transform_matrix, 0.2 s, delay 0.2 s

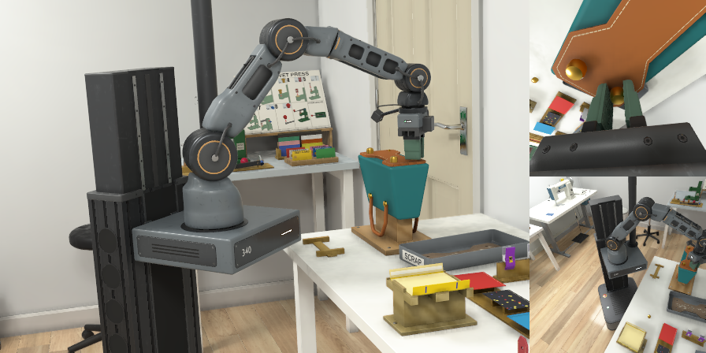R 407 378 239, 1 0 -100, -10 99 0, 18. Base. Camera 1114 -1377 543, -54 82 -18, 84 54 -6
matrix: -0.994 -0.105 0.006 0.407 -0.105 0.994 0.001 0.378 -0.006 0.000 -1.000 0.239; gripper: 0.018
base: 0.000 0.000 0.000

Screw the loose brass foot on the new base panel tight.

matrix: -0.651 0.759 0.013 0.407 0.759 0.651 0.001 0.378 -0.008 0.010 -1.000 0.239; gripper: 0.000
